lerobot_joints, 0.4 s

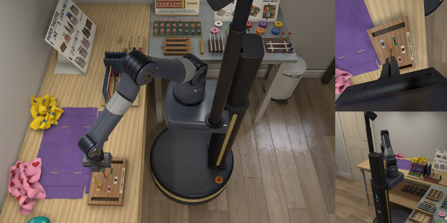R joints -49 56 69 0 55 -44, 422 411 123, 1 0 -100, -100 -5 -1, 3. Torso joints 579. Base. Camera 104 876 1293, 4 -56 -83, -100 -7 0
{"j1.pos": -48.6, "j2.pos": 56.1, "j3.pos": 68.5, "j4.pos": -0.2, "j5.pos": 55.0, "j6.pos": -44.0, "grip.pos": 3, "t1.pos": 579.4, "forward.pos": 0.0, "left.pos": 0.0, "turn_left.pos": 0.0}

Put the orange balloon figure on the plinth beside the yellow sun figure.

{"j1.pos": -48.8, "j2.pos": 56.9, "j3.pos": 68.8, "j4.pos": -0.6, "j5.pos": 53.7, "j6.pos": -43.6, "grip.pos": 0, "t1.pos": 579.4, "forward.pos": 0.1, "left.pos": -0.2, "turn_left.pos": 0.0}
